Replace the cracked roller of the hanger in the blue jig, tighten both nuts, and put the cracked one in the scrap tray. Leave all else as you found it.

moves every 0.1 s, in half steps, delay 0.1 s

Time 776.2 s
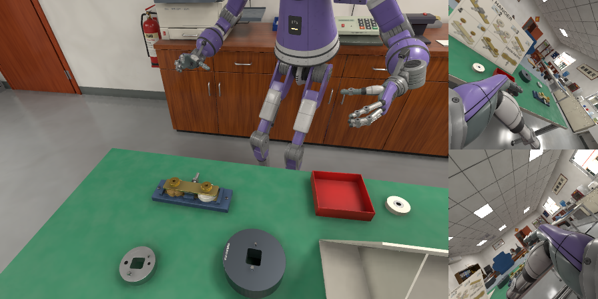C541 R465593491549504413420463453096t515488623i521606624m504606625r487607622e503568591 L587594407404524515511483598096t515512623i521394624m504394625r487393622e657570495

hold
B504499505
B514497516
B528495533
B541493548
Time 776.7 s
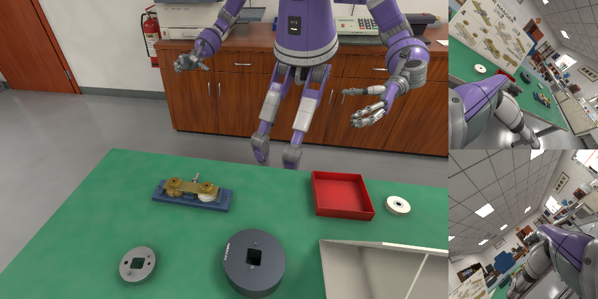C541 R462592483553504415422462450096t515488623i521606624m504606625r487607622e496568584 L588594405403523511507483598096t515512623i521394624m504394625r487393622e654570495

B552491561
B559490568
B560491571
B559491569
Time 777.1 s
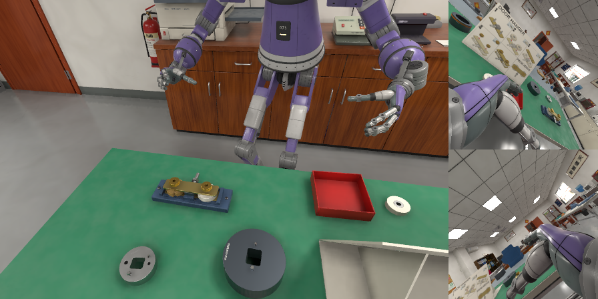C541 R453593446568504427433463436096t515488623i521606624m504606625r487607622e468568552 L591594393403524492488483598096t515512623i521394624m504394625r487393622e640570494

B556491566
B547492556
B536494544
B523496527
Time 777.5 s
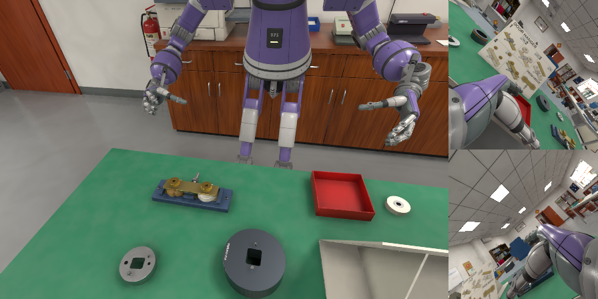C541 R452593412579504439445463425096t515488623i521606624m504606625r487607622e449568519 L597594383406524476472483594096t515512623i521394624m504394625r487393622e628570491

B509499511
hold
hold
hold
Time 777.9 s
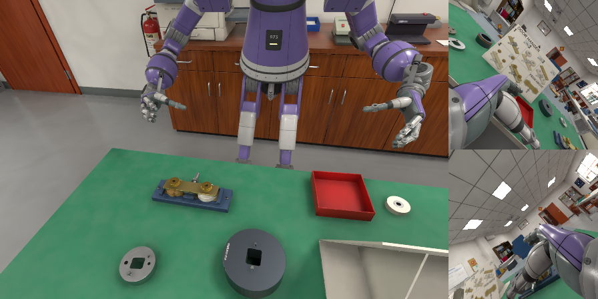C541 R453593409580504441446463425096t515488623i521606624m504606625r487607622e448568516 L599594383406524474470483594096t515512623i521394624m504394625r487393622e627570491

hold
hold
hold
hold
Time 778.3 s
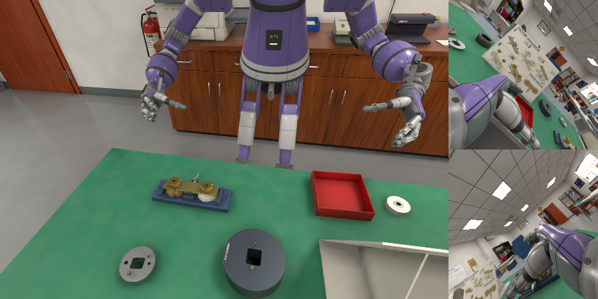C541 R453593409580504441446463425096t515488623i521606624m504606625r487607622e448568516 L599594382406524474470483594096t515512623i521394624m504394625r487393622e627570491

L498500500
L488502496500504498500
L470506492500510496500e500512482
L450510486500518494500e498522470
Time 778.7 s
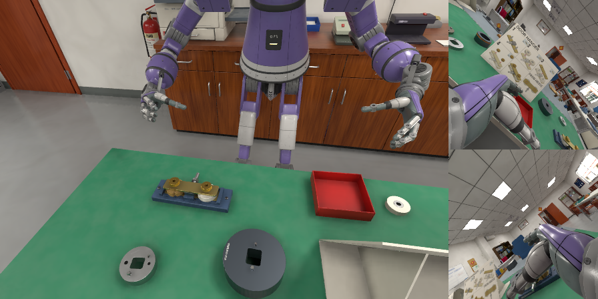C541 R453593409580504441446463425096t515488623i521606624m504606625r487607622e448568516 L596595382406525477473484595096t515512623i521394624m504394625r487393622e627571489

L432514482500524490500e498528456
L418516478500530484500e502532444
L410516476500532478500e502534432
L408516472500534472500e500532424
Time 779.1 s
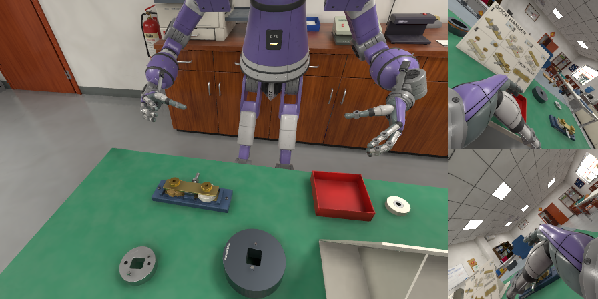C541 R453593409580504441446463425096t515488623i521606624m504606625r487607622e448568516 L579599378406535497491485599096t515512623i521394624m504394625r487393622e627578478

L410516470496534464500e498528414
L414514464494532458500e498524404
L428512458490526452500e500520400
L442504450486520446500e500512396
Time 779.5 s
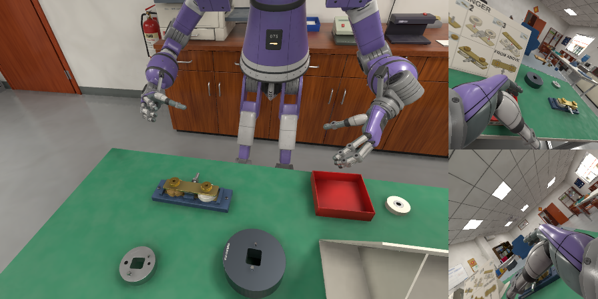C541 R453593409580504441446463425096t515488623i521606624m504606625r487607622e448568515 L562603371421560515510489599096t515512623i521394624m504394625r487393622e627583459

L460496442480512444500e498502396
L476484434476504446500e498492402
L490472426470496446500e498486402
L502458422466490450500e498480410
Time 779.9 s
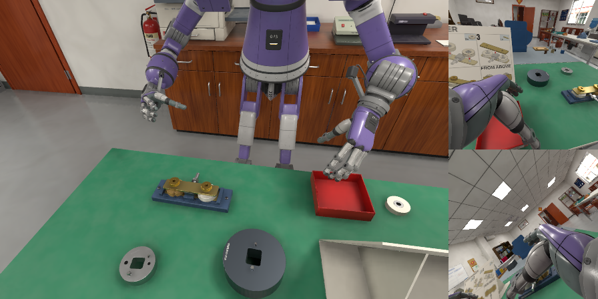C541 R453593409580504441446463425096t515488623i521606624m504606625r487607622e448568516 L557601358451587506512500599096t515512623i521394624m504394625r487393622e626582437

L508446424464484454500e498476416
L512438432464482462500e500472428
L516432438464482470500e500472440
L516432446466484476500e502472450
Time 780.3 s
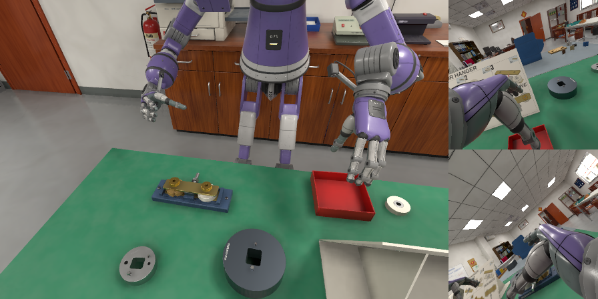C541 R453593409580504441446463425096t515488623i521606624m504606625r487607622e448568516 L561589342479595478503524597096t515512623i521394624m504394625r487393622e626577421

L514440460470484482500e502476460
L512452470476488486500e502482470
L508466482484492490500e500488480
L504482490490496496500e500492490
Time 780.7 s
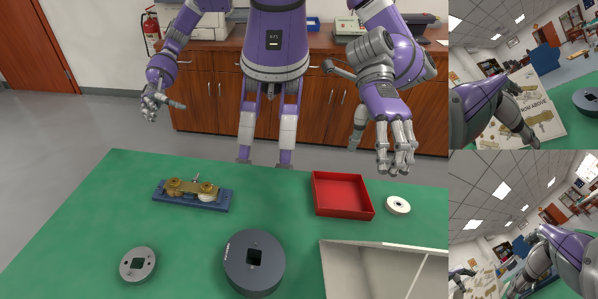C541 R453593409580504441446463425096t515488623i521606624m504606625r487607622e448568516 L564578334492591460498540592096t515512623i521394624m504394625r487393622e626572415

hold
hold
L500500500
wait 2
Ri501500500r500495501
Rm501500500r500472499
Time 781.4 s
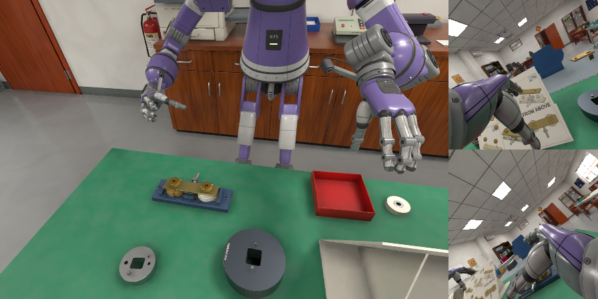C541 R453593409580504441446463425096t515488623i521606624m504606625r487607622e448568516 L564577334493590458498542591096t515512623i521394624m504394625r487393622e627572414

Ri502500500m502500500r501440477
Rr502442452
Rr505469452
Rr502493469
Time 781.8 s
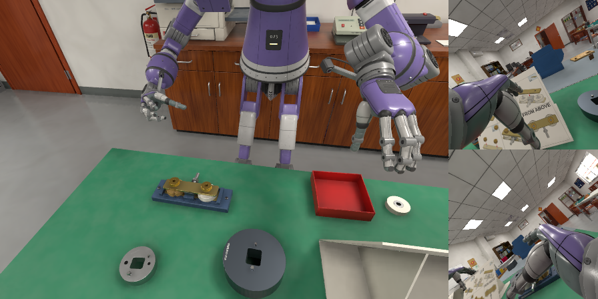C541 R453593409580504441446463425096t515488623i523605624m506606625r490542587e448568516 L564577334493590458498542591096t515512623i521394624m504394625r487393622e627572414

Rr500500489
Rr500500495
R502498496502500504500t500504501i500493501m500496500
R506494486508504516500t500510501i500487501m500490500
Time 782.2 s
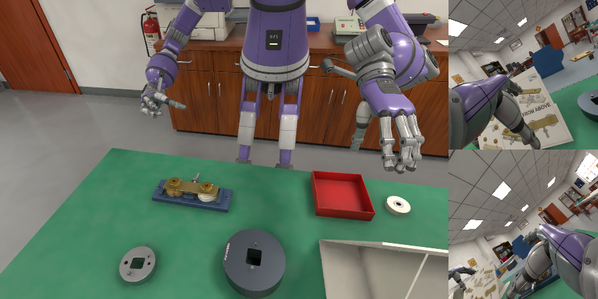C541 R453593409580504441446463425096t515488623i523605624m506606625r490540567e447568516 L564577334493590458498542591096t515512623i521394624m504394625r487393622e627572414

R512490474514506532500t500511501i501486501m500488500
R516486464522508546500t500512500i501489500m500488500
R520486456526510554500t500512500i500489500m500488500
R522484452526512556500t500513500i500489500m500488500
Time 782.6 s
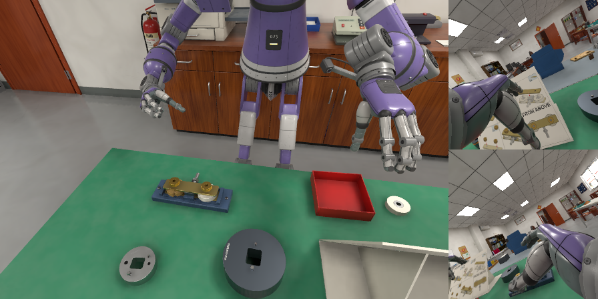C541 R455592402573531439452459422073t515502624i524588626m506592625r490540566e441560517 L564577334493590458498542591096t515512623i521394624m504394625r487393622e627572414

R526484450526514558500t500513500i500489500m500488500
R528484448526514560500t500511500i500495500m500489500
R526486450526512558500t500503500i500495500m500495500
R520488456522512550500t500502500m500496500
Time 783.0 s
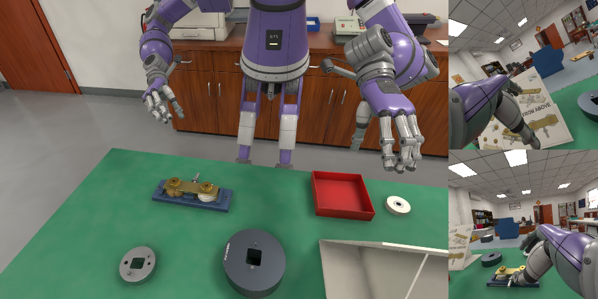C541 R460590392547568443463457418045t515517624i524577626m506577625r490540566e426548506 L564577334493590458498542591096t515512623i521394624m504394625r487393622e626572414

R516490462518512544500
R512492466516512542500t501513498i499493499m500493498r500500498e480512424
R514492464518512544500t500502500i500500499m500499500r500500499e510564432
R518494464520510544500i500502500r500500501e536602432
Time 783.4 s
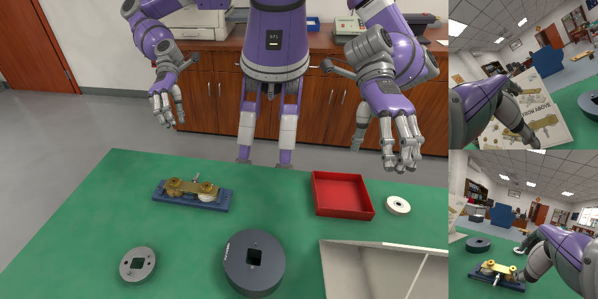C541 R463589384517586451470457415033t516523624i523571625m506572624r490540565e420549489 L564577334493590458498542591096t515512623i521394624m504394625r487393622e626572414

R522494466518506540500r500500501e542600428
R518496472514506532500e536570434
R508496484508504520500e520534456
R502496494
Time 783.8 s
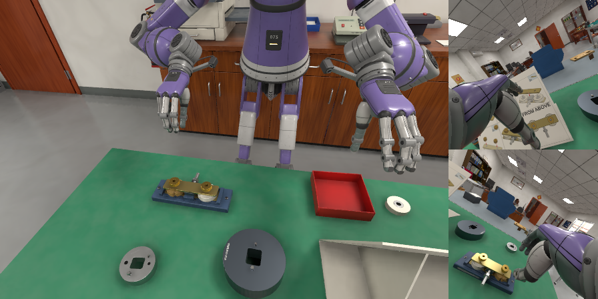C541 R466588378492592461477460411040t515519624i524575625m506574625r490540566e427565476 L564577334493590458498542591096t515512623i521394624m504394625r487393622e627572414

hold
hold
hold
hold
R496510490502516492500
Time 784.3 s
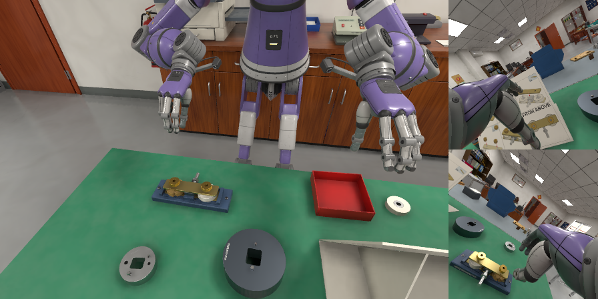C541 R466588378490592462477461411040t515519624i524575625m506574625r490540566e427565476 L564577334493590458498542591096t515512623i521394624m504394625r487393622e627572414

R492520480506534484500
R490530470510548478500
R488534466514558476500
R488538464514564478500
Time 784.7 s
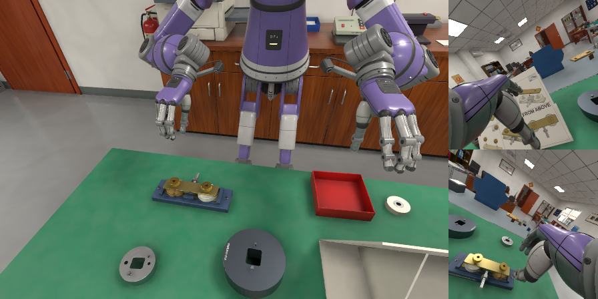C541 R464592374493595469450470419040t515519624i524575625m506574625r490540566e439577466 L564577334493591458498542591096t515512623i521394624m504394625r487393622e627572414

R490538464516566480500e578542416
R490538464516566482500
R488536464516566484500
R488538464516566486500
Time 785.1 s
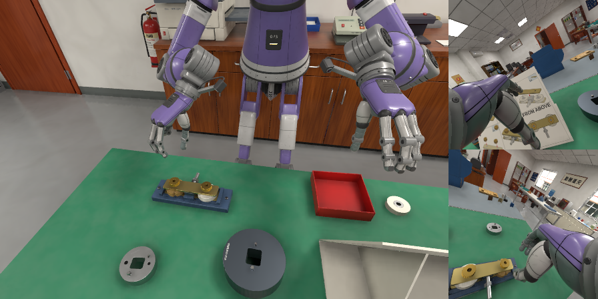C541 R462601367496599484415488449040t515519624i524575625m506574625r490540566e455584449 L564577334493590458498542591096t515512623i521394624m504394625r487393622e626572414

R488538464518566488500
R488550466518562492500
R490562472516554496500
R494556486508532498500
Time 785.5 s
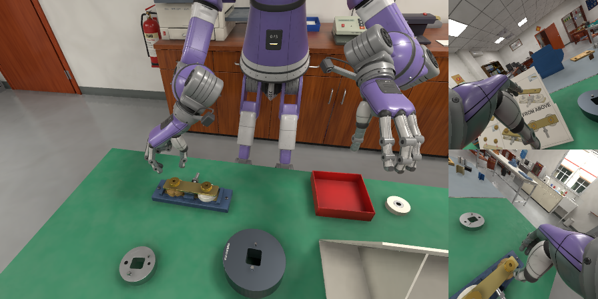C541 R459610360500600498400500491040t515519624i524575625m506574625r490540566e469582433 L564577334493591458498542591096t515512623i521394624m504394625r487393622e626572414

R498542496e508498494
R498530500e498502504
R498520500
R500510500
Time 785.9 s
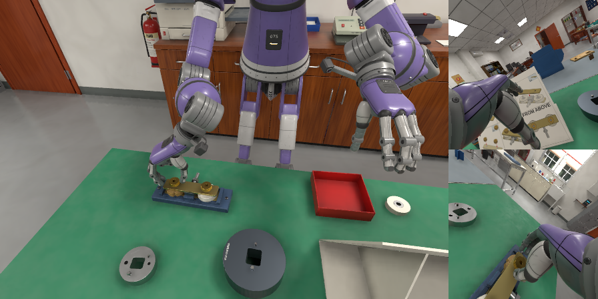C541 R459619359500600500400500501040t515519624i524575625m506574625r490540566e471582433 L564577334493590458498542591096t515512623i521394624m504394625r487393622e627572414

hold
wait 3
R500504500
R500506500
hold
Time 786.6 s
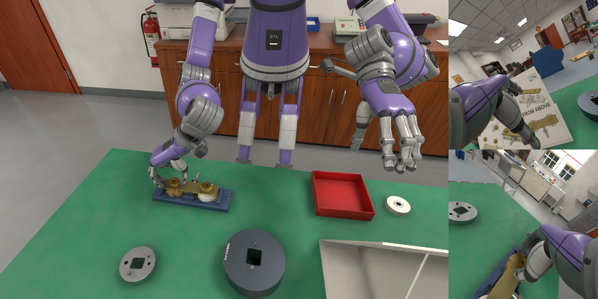C541 R459620359501600499400501500040t515519624i524575625m506574625r490540566e471582433 L564577334493590458498542591096t515512623i521394624m504394625r487393622e627572414

hold
hold
R500506500502500502500
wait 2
R504500504500498500500t501503500i500497500m500497500
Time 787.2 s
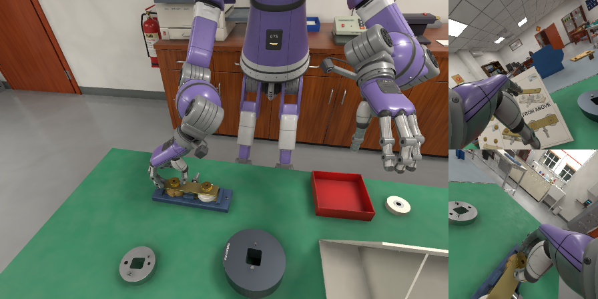C541 R459620359500600500400500500040t514519624i524575625m506574625r490540566e471582433 L564577334493590458498542591096t515512623i521394624m504394625r487393622e627572414

R506496504500496500500t501506500i500495500m500495500
R506496502500496502500t500505500i500495500m500499500
R504498500500496502500t500504500i500495500
R500500500500494500500t500504500i500495500
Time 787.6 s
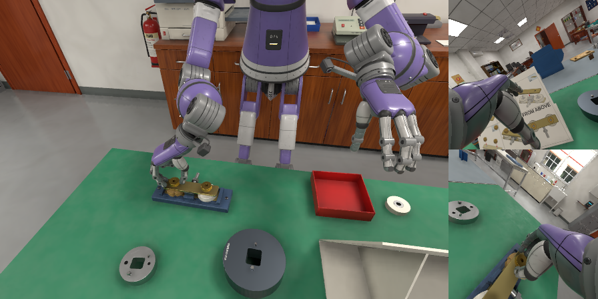C541 R460619359500600500400500498031t515525624i524569625m506572625r490540566e471583433 L564577334493590458498542591096t515512623i521394624m504394625r487393622e627572414

R498500500500494500500i500495500
R500500500500492500500t500499500i500495500
R500500500500482500500i500495500
R498500500500446500500i500494500
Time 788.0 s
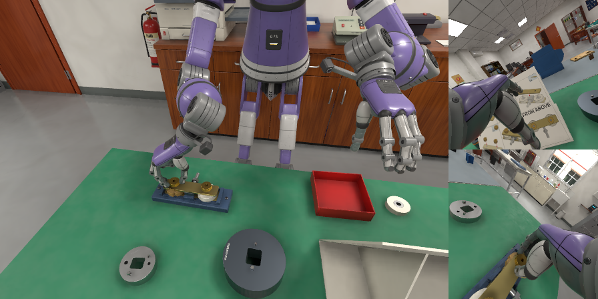C541 R460619359500600500401500490028t515525624i524563626m506573625r490540566e469583435 L564577334493590458498542591096t515512623i521394624m504394625r487393622e627572414

R498500500502408500500t500508499i499497499m500496499r500500499e422504564
R500500502502388500500t501514497i499495498m500494498r500500497
R500500500500384498500t501520495i499493497m500491498
R498500500500382498500t500519494i499491497m500493498r500500497
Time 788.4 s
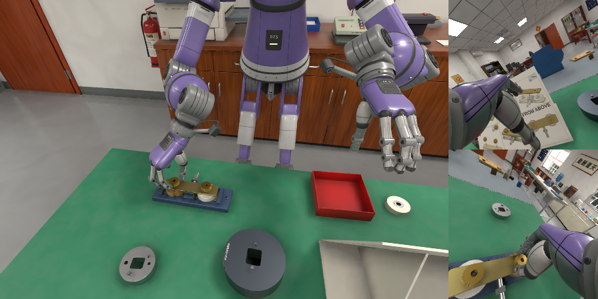C541 R460619359500600501433500425021t516528624i524562625m506566624r490540564e452582449 L564577334492590458498542591096t515512623i521394624m504394625r487393622e627572414

R496500500500384498500t500519494i498490496r500500497e404444544
R496500498500382498500t500520494i498487496m500495499
R496500498500384498500r500500497
R496500498500394498500
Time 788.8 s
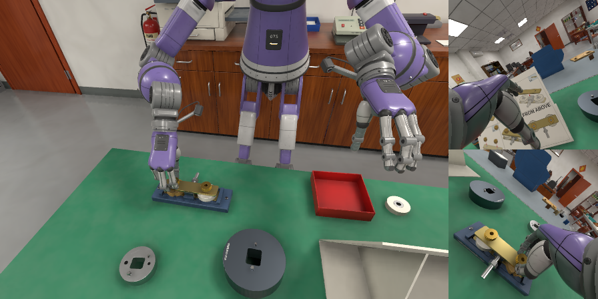C541 R460619359499600501510501401019t515529624i524561625m506564624r490540560e435570454 L564577334493590458498542591096t515512623i521394624m504394625r487393622e627572414

R494500498500398498500m500496498r500501497
R492500498500404498500
R494500496500400498500
R496500496500396498500m500495498r500501498
